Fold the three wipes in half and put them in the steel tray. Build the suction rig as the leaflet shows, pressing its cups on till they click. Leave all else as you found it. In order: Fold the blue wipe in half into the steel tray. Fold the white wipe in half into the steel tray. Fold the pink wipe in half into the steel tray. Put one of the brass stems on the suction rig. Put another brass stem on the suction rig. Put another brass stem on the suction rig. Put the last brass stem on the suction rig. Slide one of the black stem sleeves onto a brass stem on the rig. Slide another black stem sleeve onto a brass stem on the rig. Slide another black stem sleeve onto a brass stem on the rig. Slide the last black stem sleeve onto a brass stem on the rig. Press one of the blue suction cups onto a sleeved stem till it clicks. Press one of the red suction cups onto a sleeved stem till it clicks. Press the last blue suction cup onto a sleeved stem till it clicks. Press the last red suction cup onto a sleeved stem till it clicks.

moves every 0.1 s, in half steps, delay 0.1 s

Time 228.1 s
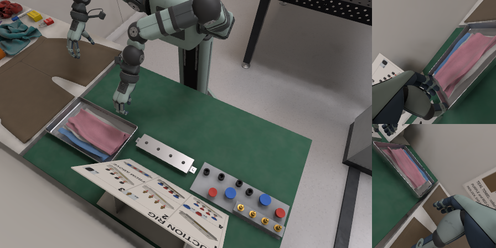C558 R388654443500600500450500413081t512490603i518586605m504589605r489590602e381600526 L440667377500600500550500587027t513480604i518441606m503441605r490441602e514592412

hold
hold
hold
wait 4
B501506500
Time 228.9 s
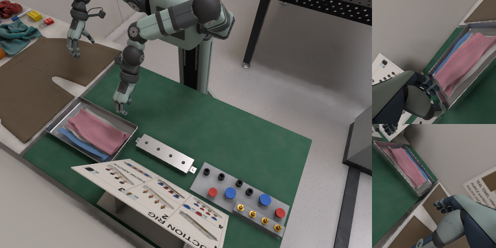C558 R388654444500600500450500413081t512489603i518588605m504590605r489590602e381600528 L440667377500600500550500587027t513480604i518441606m503441605r490441602e514592412

B502517500
B504529499
B506541499
B507551499
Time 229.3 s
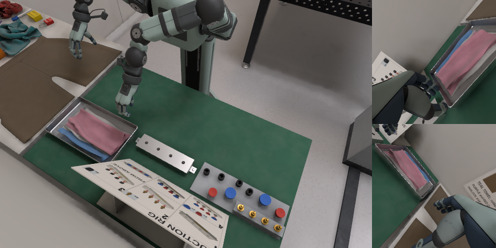C558 R392654440501600500450500413081t512489603i518588605m504590605r489590602e386600523 L444667373501600500550500587027t513480604i518441606m503441605r490441602e519592408

B508558500
B508561500
R501498503 B509562499
B509561499
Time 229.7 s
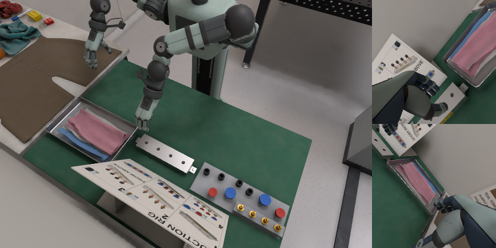C558 R413654424500600500450500413081t512489603i518588605m504590605r489590602e405600508 L464667357500600500550500587027t513480604i518441606m503441605r490441602e538592392

B508556499
B507549499
B505541500
B504530500
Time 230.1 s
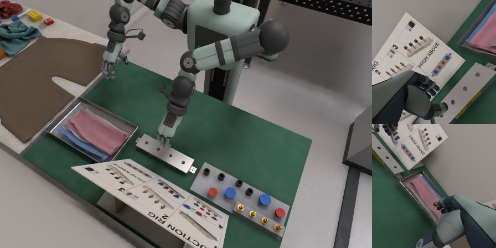C558 R432654409500600500450500414081t512489603i518588605m504590605r489590602e425600493 L483667342500600500550500587027t513480604i518441606m503441605r490441602e557592377

B502517500
hold
hold
hold
